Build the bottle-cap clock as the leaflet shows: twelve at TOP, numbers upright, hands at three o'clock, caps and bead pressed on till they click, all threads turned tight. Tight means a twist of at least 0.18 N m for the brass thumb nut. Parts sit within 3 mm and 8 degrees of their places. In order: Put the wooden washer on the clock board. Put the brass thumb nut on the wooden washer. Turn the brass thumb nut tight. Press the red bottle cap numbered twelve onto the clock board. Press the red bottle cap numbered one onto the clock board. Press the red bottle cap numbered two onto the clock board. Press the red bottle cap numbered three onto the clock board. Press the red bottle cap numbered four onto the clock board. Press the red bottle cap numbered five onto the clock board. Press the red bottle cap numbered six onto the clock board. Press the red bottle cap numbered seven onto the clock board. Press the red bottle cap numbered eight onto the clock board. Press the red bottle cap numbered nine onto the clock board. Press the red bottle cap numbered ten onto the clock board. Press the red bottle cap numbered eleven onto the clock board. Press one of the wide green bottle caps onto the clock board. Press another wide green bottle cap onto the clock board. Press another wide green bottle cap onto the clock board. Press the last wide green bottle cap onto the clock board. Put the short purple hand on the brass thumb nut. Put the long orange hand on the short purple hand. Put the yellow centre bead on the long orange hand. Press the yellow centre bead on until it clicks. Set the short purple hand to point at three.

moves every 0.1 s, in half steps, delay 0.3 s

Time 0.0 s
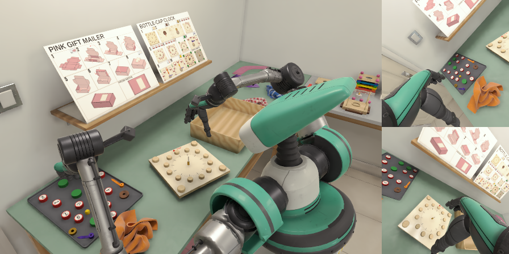C533 R503629444499600500435499576096t515488623i521606624m504606625r487607622l472604602e588596475 L434621363500600500564500423096t515512623i521394624m504394625r487393622l472396602e477641303

hold
Lm500502500
Li498500500m500519499r500511501l500502501
Li496500500m500544485r500542494l502524507
Li495500500m501554462r502563467l506554496
Lm502539457r503549448l507560468
Li498500500m502516470l505537455
Lm501504488l501510466
Lm500501494
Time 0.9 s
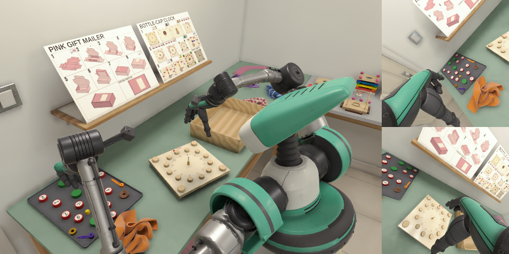C533 R503629444499600500435499576096t515488623i521606624m504606625r487607622l472604602e588596475 L434621363500600500564500423073t515512623i516396624m505453590r489458589l477452596e477641303

Lm500500496r500500498l500498495
Lr500499496l501499497
L499500502
L499502504r500500498l500500499
L496504507501500498500r500500499
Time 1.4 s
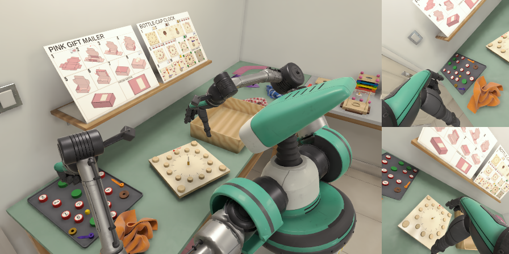C533 R503629444499600500435499576096t515488623i521606624m504606625r487607622l472604602e588596475 L434621363500600500564500423072t515512623i515394624m506456575r490460569l478461561e477641303

L495506509502500499500
L494508513502500499500
L494508515502500499500e493506504
L493510519503500497500e489508509
L492510521503498497500e491506508
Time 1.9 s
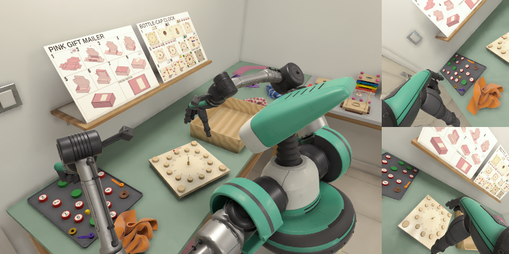C533 R503629444499600500435499576096t515488623i521606624m504606625r487607622l472604602e588596475 L433622364500600501564500423072t515512623i515394624m506456575r490460566l479461560e477641304

L489514524503498497500e492504506
L488514526e490504505
L490514528503500497500e491502508
L491514533503500497500e491500508
L490516535503498497500e491502508
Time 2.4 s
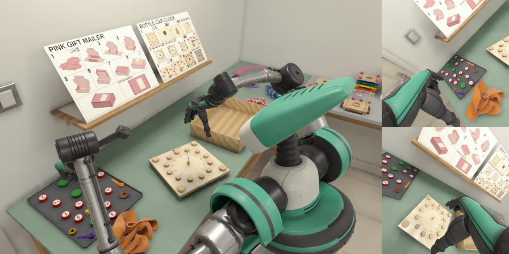C533 R503629444499600500435499576096t515488623i521606624m504606625r487607622l472604602e588596475 L431625370503600503565500424072t515512623i515394624m506456575r490460566l479461560e475642306

L488518536e491502510
L490518537502500499500e491500508
L490516537502500499500e491496508
L491516537502498499500e493494509
L491518537502496499500e494494507
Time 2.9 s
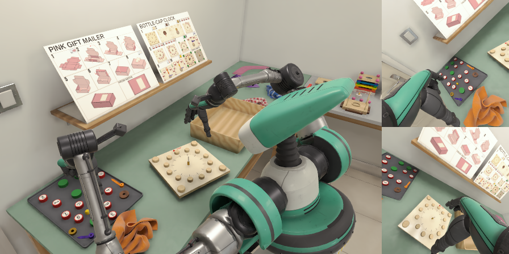C533 R503629444499600500435499576096t515488623i521606624m504606625r487607622l472604602e588597475 L428629379505600504566500424072t515512623i515394624m506456575r490460566l479461560e473642308

L490518537502496499500e493494509
L490518537e491496510
L488520534500496500500
L489520530500494500500
L488518528500494500500
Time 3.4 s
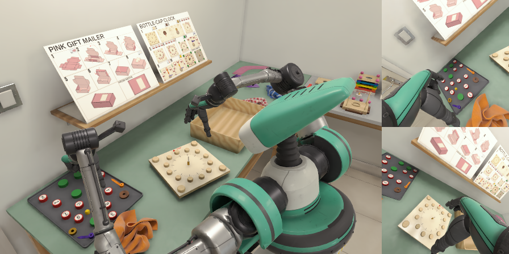C533 R503629444499600500435499576096t515488623i521606624m504606625r487607622l472604602e588596475 L425634389507600506567500426072t515512623i515394624m506456575r490460566l479461560e471641311

L487520523500492500500e499490504
L486520519502492501500e499494502
L485520515501492502500e499498502
L483526510499490502500e497504503
L481522509500490500500e499502502
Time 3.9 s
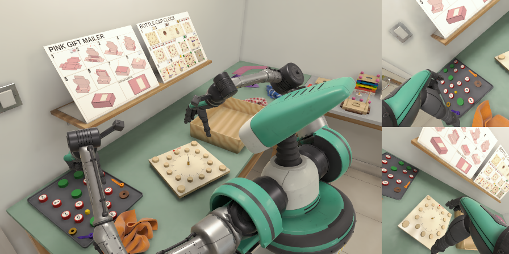C533 R503629444499600500435499576096t515488623i521606624m504606625r487607622l472604602e588596475 L422639397507600507571500430072t515512623i515394624m506456575r490460566l479461560e469639314

L482522503500490500500e501504498
L482522497502490501500e503506497
L479524492502488501500e504508493
L478526490502488501500e504508493
L479526488502488501500e505510491
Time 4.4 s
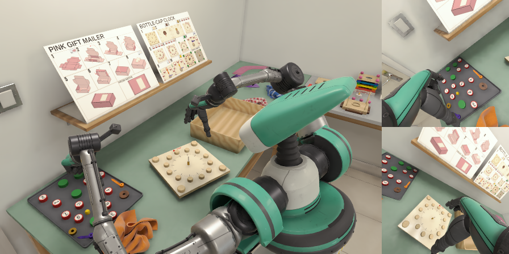C533 R503629444499600500435499576096t515488623i521606624m504606625r487607622l472604602e588596475 L417646399506600507577500436072t515512623i515394624m506456575r490460566l479461560e468640314

L479526486502488499500e507510490
L482526484502488499500e507512490
L482526482502488499500e510512488
L483528480502488499500
L483526480504490499500
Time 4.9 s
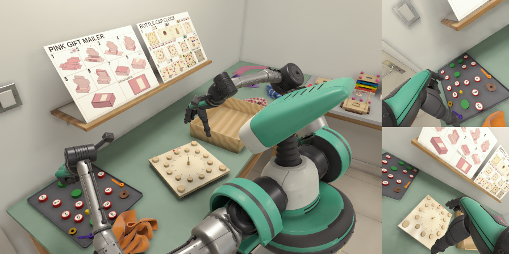C533 R503629444499600500435499576096t515488623i521606624m504606625r487607622l472604602e588596475 L411653397505599510584501445072t515512623i515394624m506456575r490460566l479461560e470642312

L485528481504490499500
L488526482503490497500
L490526483503492497500
L490524485503492497500
L491522487504492499500
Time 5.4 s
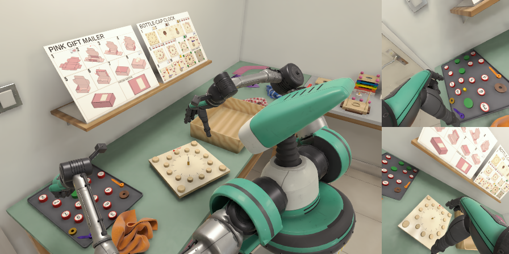C533 R503629444499600500435499576096t515488623i521606624m504606625r487607622l472604602e588596475 L406660392505599514589502454072t515512623i515394624m506456575r490460566l479461560e472645309

L493520488504494499500
L495518488503494497500
L496516491
L496514493502496499500
L497510495
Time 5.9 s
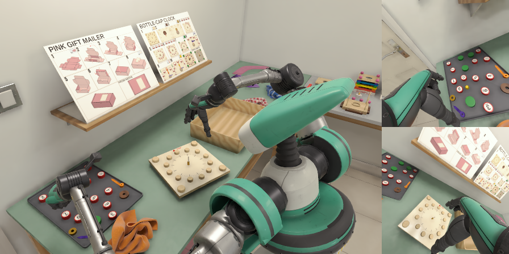C533 R503629444499600500435499576096t515488623i521606624m504606625r487607622l472604602e588596475 L404667388507598517591501460072t515512623i515394624m506456575r490460566l479461560e475646306

L499508496502498499500
L499504498
L498500499500498500500
L500498500
hold
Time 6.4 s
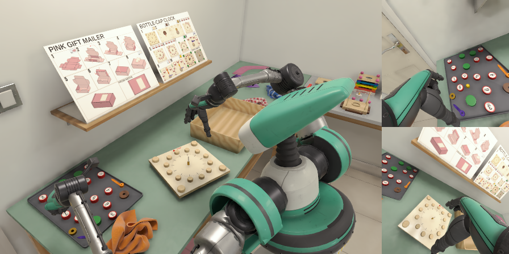C533 R503629444499600500435499576096t515488623i521606624m504606625r487607622l472604602e588596475 L403670387508598519593500462072t515512623i515394624m506456575r490460566l479461560e476647305

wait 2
L500500500
L502502501
L501502502
L503502503501502498500
L503504505
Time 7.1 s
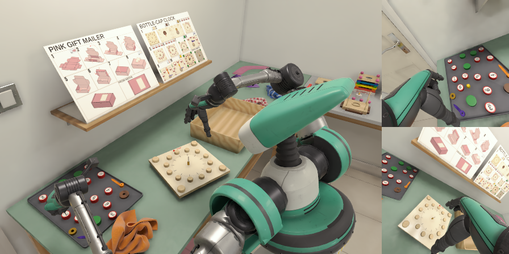C533 R503629444499600500435499576096t515488623i521606624m504606625r487607622l472604602e588596475 L403670386508598519593500463072t515512623i515394624m506456575r490460566l479461560e476647305

L504508507502500499500e499506502
Re499504502 L504510509502500499500e497512503
L505510510503502497500e498514506
L506508514e499508504
L508512515503502497500e499510504
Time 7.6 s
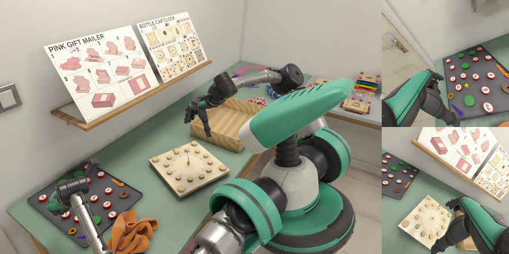C533 R503630444499600500435499576096t515488623i521606624m504606625r487607622l472604602e587597475 L404672388509597520593499462072t515512623i515394624m506456575r490460566l479461560e475649305

L510512517503502497500e496512507
L509514519503502497500e496514507
L510514524503504497500e496512507
L513514527505504497500e493510510
L515514529505504497500e493510510
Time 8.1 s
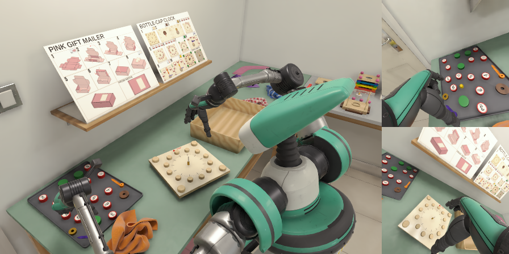C533 R503629444499600500435499576096t515488623i521606624m504606625r487607622l472604602e587597475 L405674391512597522592498461072t515512623i515394624m506456575r490460566l479461560e475651306

L516514532503506497500e493512510
L515512534503506497500e489512516
L517512536505506497500e492514512
L519510537505506497500e492512512
L522510540503508497500e489510516
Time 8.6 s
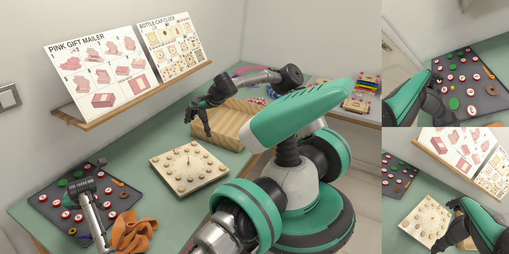C533 R503629444499600500435499576096t515488623i521606624m504606625r487607622l472604602e587597475 L409678399515596524590496457072t515512623i515394624m506456575r490460566l479461560e473654309

L521506541502508499500e489508518
L521506541502508499500e489508518
L523504542502508501500e489504518
L524506540502508501500e489504518
L524502540502508501500
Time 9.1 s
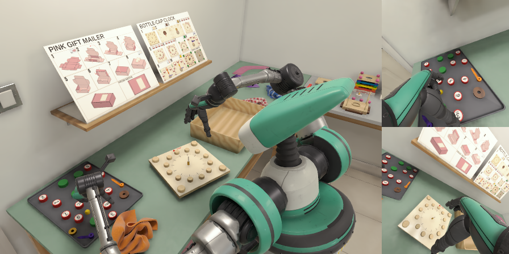C533 R503629444499600500435499576096t515488623i521606624m504606625r487607622l472604602e587596475 L414681409519595526587496451072t515512623i515394624m506456575r490460566l479461560e469656314

L524502538500510500500e489502518
L523498538499510502500e489498518
L521498535499508502500e489494516
L522498533499506502500e490488514
L521498529499506502500e490486514
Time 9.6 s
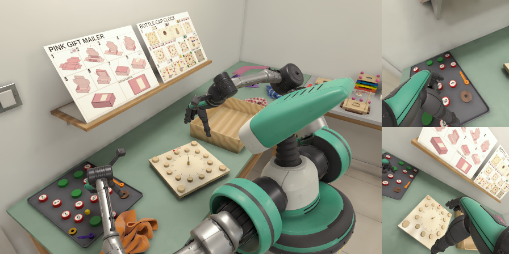C533 R503629444499600500435499576096t515488623i521606624m504606625r487607622l472604602e587597475 L420682418521595524584496445072t515512623i515394624m506456575r490460566l479461560e467657318

L518496526499508504500e493488510
L516498523499508504500e492486512
L515496521499506504500e493484510
L514498516497504503500e493486509
L513496514496504505500e493486509
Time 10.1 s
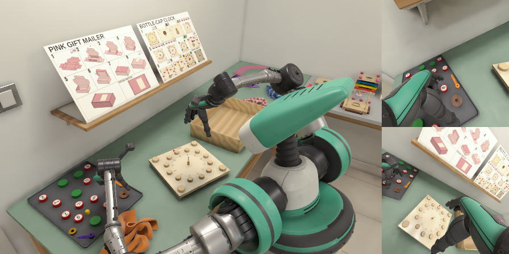C533 R503629444499600500435499576096t515488623i521606624m504606625r487607622l472604602e587597475 L424682426520595522580497440072t515512623i515394624m506456575r490460566l479461560e464654322

L511496512496504505500e496488507
L509496511e496486505
L508496509499502504500e496484505
L507498506499502504500e497488503
L505498505497502503500e497488503
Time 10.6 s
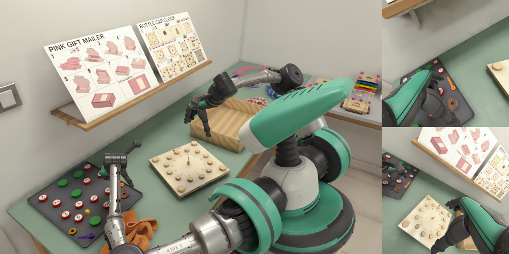C533 R503629444499600500435499576096t515488623i521606624m504606625r487607622l472604602e587597475 L427682430517597519578498437072t515512623i515394624m506456575r490460566l479461560e462651325

L503498503497502503500e499490504
Le499490502
L502496501499502502500
L502500501497500503500
R500498500 L501498502
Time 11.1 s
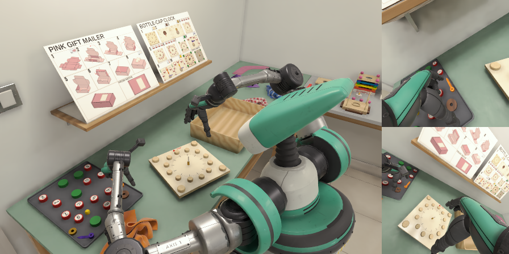C533 R503629444499600500435499576096t515488623i521606624m504606625r487607622l472604602e587597475 L429681431515597517577499436072t515512623i515394624m506456575r490460566l479461560e461647326

Le500492500
hold
hold
hold
hold
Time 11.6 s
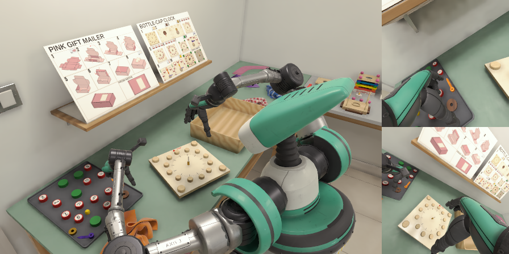C533 R503629444499600500435499576096t515488623i521606624m504606625r487607622l472604602e587597475 L429681432513598516577500436072t515512623i515394624m506456575r490460566l479461560e461646327

hold
hold
hold
R510500509500502500500 L501504498t500497501i500503501
R521504521500504500500 L499510498500502500500t500491502i500508502
R537508538500506500500 L499514498t500489501i500511501
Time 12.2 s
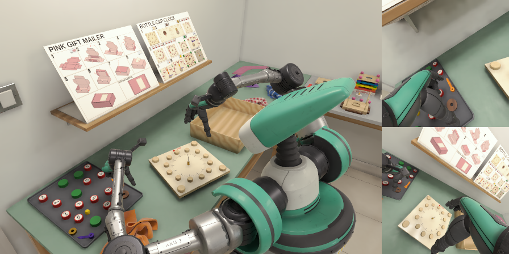C533 R503629444499600500435499576096t515488623i521606624m504606625r487607622l472604602e588596475 L429681432514598516577500436072t515512623i515394624m506456575r490460566l479461560e461645327

R552508552500510500500 L499514498t500488500i500513499
R570510568500514500500 L499516496500502500500t500491497i500511493
R585514581500516500500 L499518496t500491492i500512486
R597518590500518500500e605534539 L499520496502504501500t500488484i500510484
R604518594501518498500e614540531 L499522498t501490485i500503492
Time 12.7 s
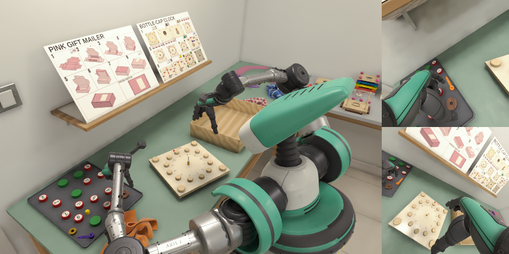C533 R515631455499600500441499581096t515488623i521606624m504606625r487607622l472604602e599600482 L428685431514598516576500435048t515497624i515412623m506456575r490460566l479461560e462646326

R608518593501520498500e616548523 L499522496500502500500t500496492i500502496
R610518590501520498500e615554512 L497520495500502500500t499499499i500502499m500500499
R612520582500520500500e616562502 L497522495500502500500t499495500i501507497m500500497r500500498l500500498
R615520577501520498500e610568492 L499524496500502500500t500498500i500501500m500500499r500500499l501500500
R618518573501520498500e606568478 L497520495500502500500t501501498i500498500m500500501r500500501
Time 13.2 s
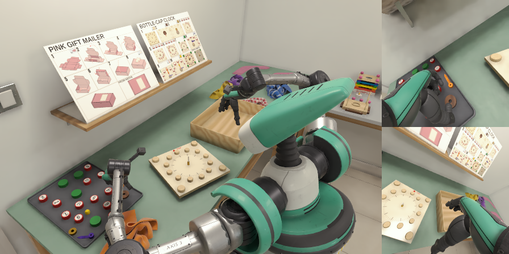C533 R540636477499600500455499589096t515488623i521606624m504606625r487607622l472604602e623609489 L428690430514598516574500433031t516485608i516422608m506456575r490460566l479461560e462647325

R621518566501520498500 L497520495500502500500r500500501l500500501
R625518559501520498500 L499518498500502500500
R626520553501520498500 L499516498
R628518547501518498500 L501512498500502500500
R630518541500518500500 L501508498
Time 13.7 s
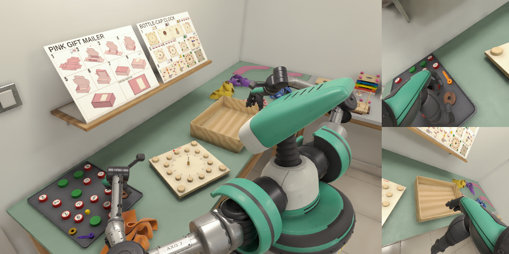C533 R571642496498600500472499596096t515488623i521606624m504606625r487607622l472604602e653627485 L427696429514598515573500431030t516484607i516422608m506456574r490460566l479461560e463648324

R634520534500520500500 L500504500
R638520527498520499500e563558404 L498502499
R640520521499520498500e561534382 L500502500e500502500
R641520517501520498500e554514368 Le501498498
R642520514502520501500e540498362 L501502498
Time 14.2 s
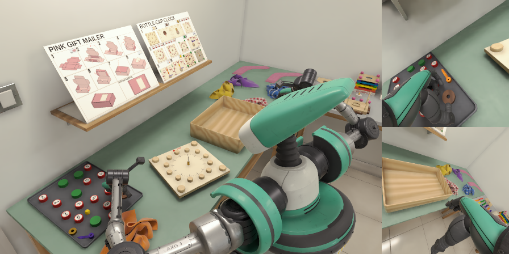C533 R610648507498600500491500600096t515488623i521606624m504606625r487607622l472604602e677652462 L427699428515598515572500431030t516484607i516422608m506456574r490460566l479461560e463648324

R641518509502520501500e526504374
R629516506501518498500e508512413
R611514505501516498500e501518440
R586514504500512500500e499516460 Le500496500
R564508502500508500500e499512475
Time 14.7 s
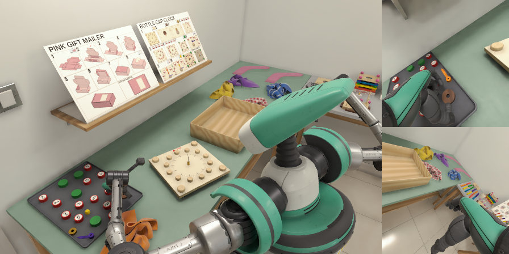C533 R645653510498600500508500600096t515488623i521606624m504606625r487607622l472604602e686654434 L427699428515598515572500431030t516484607i516422608m506456574r490460566l479461560e463648324

R541504501501506498500
R521504500501504498500 L502504499500502500500
R508500502
L500500500500500500500
hold
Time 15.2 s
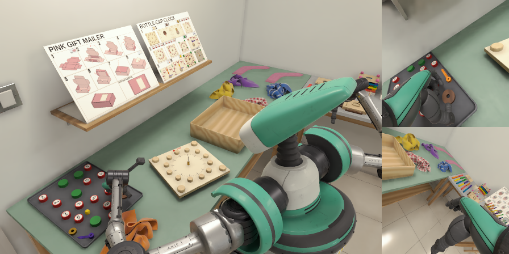C533 R663656510499600500516500599096t515488623i521606624m504606625r487607622l472604602e686657424 L427699428514598515572500430030t516484607i516422608m506456574r490460566l479461560e463647324

L500498500
hold
L498504499
L498510499
L498512499
L498510499500498500500
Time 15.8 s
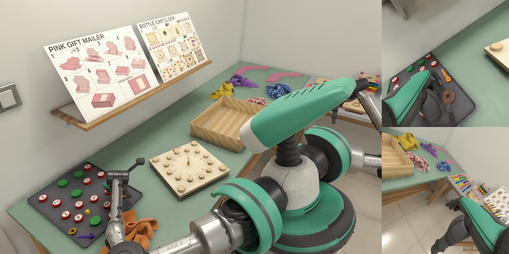C533 R664656510499600500517500599096t515488623i521606624m504606625r487607622l472604602e686657423 L427699428515598515572500430030t516484607i516422608m506456574r490460566l479461560e463648324

L499510498
L501510498
L500512500
L500512500
L500512500
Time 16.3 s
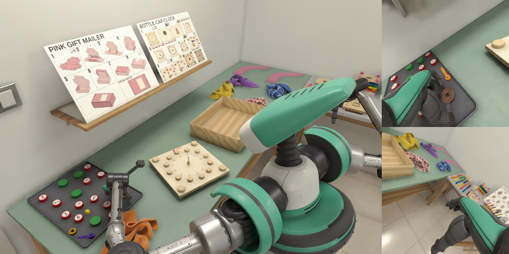C533 R664656510499600500517500599096t515488623i521606624m504606625r487607622l472604602e686657423 L426703428514598515572500431030t516484607i516422608m506456574r490460566l479461560e463648324

L500510500
L500510500
L500510500
L500510500
L500508500
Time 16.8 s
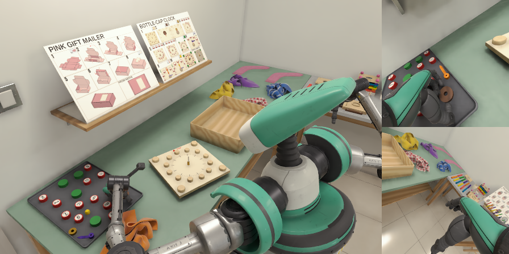C533 R664656510499600500517500599096t515488623i521606624m504606625r487607622l472604602e686657423 L426706428514598515572500431030t516484607i516422608m506456574r490460566l479461560e463649324

L500500500
Lt499500500
hold
hold
hold
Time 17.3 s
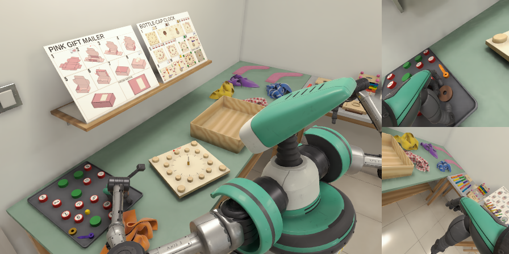C533 R664656510499600500517500599096t515488623i521606624m504606625r487607622l472604602e686657423 L426707428514598515572500431030t517484607i516422608m506456574r490460566l479461560e462649325

hold
Lt500498500i500502500
L501500498t500495499i500505500
Lt501495500
Lt501496500i501505500
Lt501497500i501505500
Lt500502500i500501500
Lt499499499i500502499m500500499r500500499l500500499
Lt500496499i501504498m500500497r500500497l501500497
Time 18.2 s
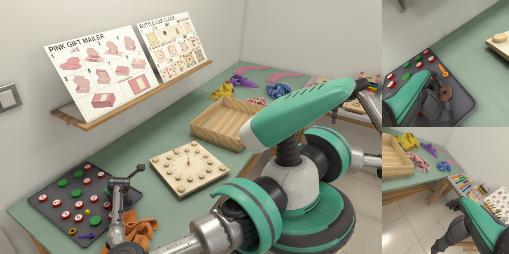C533 R664656510499600500517500599096t515488623i521606624m504606625r487607622l472604602e686657423 L426707428514598515572500431023t517479607i517427608m506456574r490460566l479461560e462649324

Lt500494499i501505498
Li501507498m500500497r500500497l501499497
Lt501493499m500500497r500500497
Lm500500497r500500497l500500498
Lt501493498m500500497r500500497l500500498
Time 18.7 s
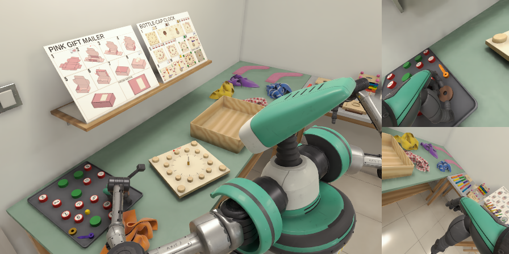C533 R664656510499600500517500599096t515488623i521606624m504606625r487607622l472604602e686657423 L426707428514598515572500431021t516479606i517429607m506456572r490460564l479461557e462649324

L500498500m500500497r500500497l500500498
L500490500
L500478500m500500497r500499498l500499498
L504460501500502500500
L509442505500506500500
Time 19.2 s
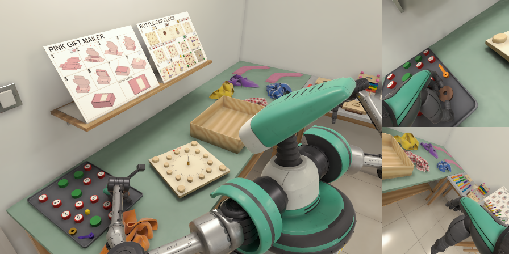C533 R664656510499600500517500599096t515488623i521606624m504606625r487607622l472604602e686657423 L426707428514598515572500431021t517478607i517429607m506456567r491460559l479460554e462649324

L525430515500510500500m500499498r499499499l500499499
L544426529500512500500
L563430541499512502500
L577440549498512501500r500499499
L588456554498512499500
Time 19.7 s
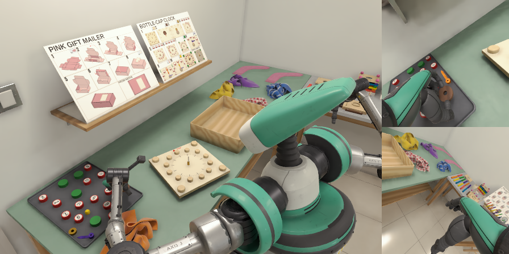C533 R664656510499600500517500599096t515488623i521606624m504606625r487607622l472604602e686657423 L429695429515598515570500428021t517478607i517429607m506456564r490459557l478459552e463647324

L592468557500512500500e483494553
L594476558500512500500e483492558
L594476558500512500500
L596478559501512498500
L594478558500512500500
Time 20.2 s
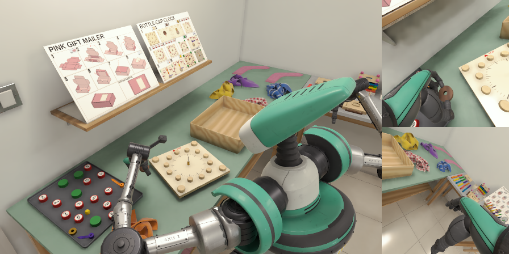C533 R664656510499600500517500599096t515488623i521606624m504606625r487607622l472604602e686657423 L450681443516598513561500421021t517478607i517429607m506455563r490458556l478458551e459646334

L594482558500512500500e493490581
L594484558500512500500
L583498551500512500500
L569512543500512500500
L546526528500510500500
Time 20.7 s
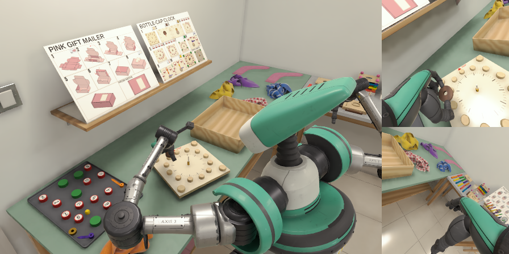C533 R664656510499600500517500599096t515488623i521606624m504606625r487607622l472604602e686657423 L475675460517598511552500415021t517478607i517429607m506455563r490458556l478458551e456645354

L527528516501508498500
L511522505501506498500
L502514501502504501500
L500508500502502501500
L500504500
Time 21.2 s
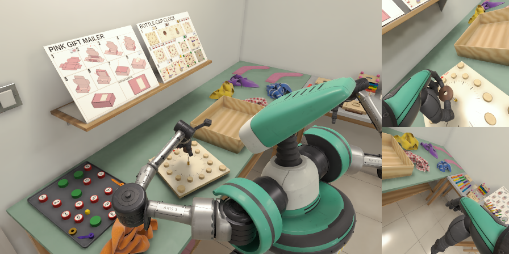C533 R664656510499600500517500599096t515488623i521606624m504606625r487607622l472604602e686657423 L491679470519598509544500410021t517478607i517429607m506455563r490458556l478458551e457646368

hold
hold
hold
L502514499
L502530499
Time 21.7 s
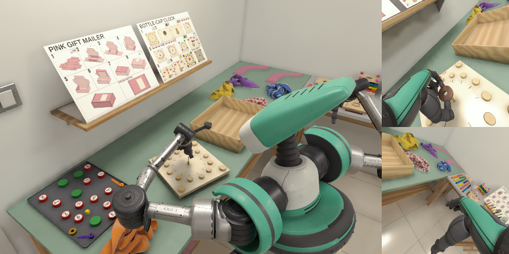C533 R664656510499600500517500599096t515488623i521606624m504606625r487607622l472604602e686657423 L491681470519598509542500409021t517478607i517429607m506455563r490458556l478458551e457647368

L502532499498500499500
L501528498e501504498
L500526500
L500526500
L500522500
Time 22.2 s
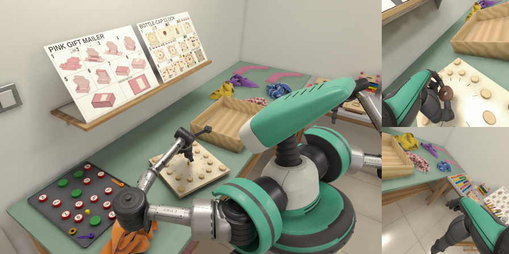C533 R664656510499600500517500599096t515488623i521606624m504606625r487607622l472604602e686657423 L492687470519598508542499409021t517478607i517429607m506455563r490458556l478458551e457649367

L500514500
L500508500
hold
hold
L500500500
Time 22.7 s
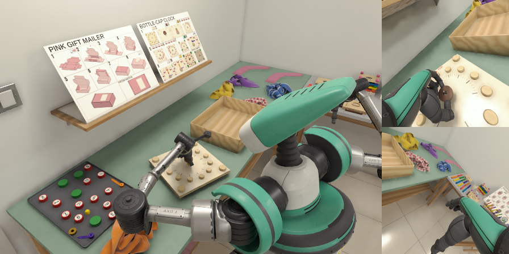C533 R664656510499600500517500599096t515488623i521606624m504606625r487607622l472604602e686657423 L491693470519598508542499409021t517478607i517429607m506455563r490458556l478458551e457651367

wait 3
L500500500
L500502500502500499500
L500506500
L500508500
L500510500
L500512500
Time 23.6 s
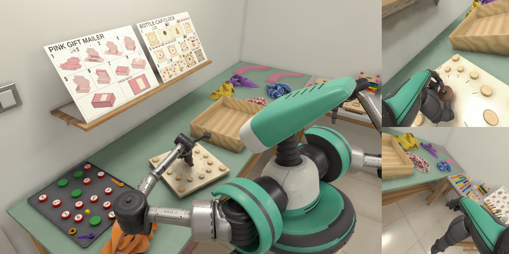C533 R664656510499600500517500599096t515488623i521606624m504606625r487607622l472604602e686657423 L491693470519598509542500409021t517478607i517429607m506455563r490458556l478458551e457652366

L500512500
L500510500
L500510500
L501512498
L501512498
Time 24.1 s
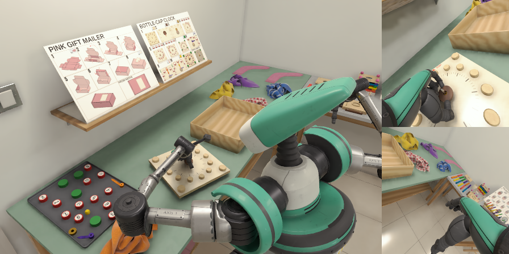C533 R664656510499600500517500599096t515488623i521606624m504606625r487607622l472604602e686657423 L491696470519598509542500409021t517478607i517429607m506455563r490458556l478458551e457653366

L500510500
L500510500
L500510500
L500508500
L500498500
